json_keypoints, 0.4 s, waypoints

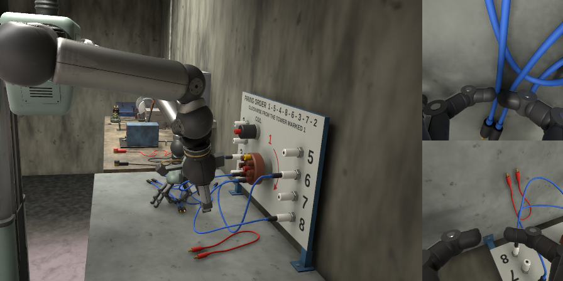R 443 -427 258, 21 34 -92, -1 94 35, 24, tips 0 -22 129, 23 100 131, 0 20 130, -23 100 131. L 488 135 2, -6 -15 -99, 99 10 -8, 0, tips 0 14 126, 23 -92 137, 0 -4 131, -23 -88 140. Base. Camera 224 -1206 602, 28 93 -23, 96 -27 6
{"right": {"points": [417.8, -468.6, 367.4, 443.2, -447.7, 249.9, 442.7, -406.8, 265.2], "thumb": [0.0, -21.6, 128.6], "index": [23.0, 100.3, 131.2], "middle": [0.0, 19.7, 130.4], "ring": [-23.0, 100.4, 131.2]}, "left": {"points": [495.3, 152.3, 120.0, 497.8, 135.5, 0.8, 477.9, 133.6, 2.4], "thumb": [0.0, 13.9, 126.3], "index": [23.0, -92.0, 137.1], "middle": [0.0, -3.5, 131.1], "ring": [-23.0, -87.9, 140.1]}, "base": [0.0, 0.0, 0.000]}

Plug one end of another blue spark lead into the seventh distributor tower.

{"right": {"points": [417.9, -468.4, 367.4, 443.3, -447.9, 249.8, 442.8, -406.2, 265.4], "thumb": [0.0, -21.8, 128.5], "index": [23.0, 102.9, 128.8], "middle": [0.0, 19.6, 130.5], "ring": [-23.0, 103.4, 128.4]}, "left": {"points": [493.2, 152.4, 123.4, 494.7, 135.5, 4.2, 474.8, 133.7, 5.9], "thumb": [0.0, -4.1, 116.0], "index": [23.0, -84.2, 141.6], "middle": [0.0, 25.5, 105.1], "ring": [-23.0, -81.1, 143.5]}, "base": [0.1, 0.0, 0.001]}
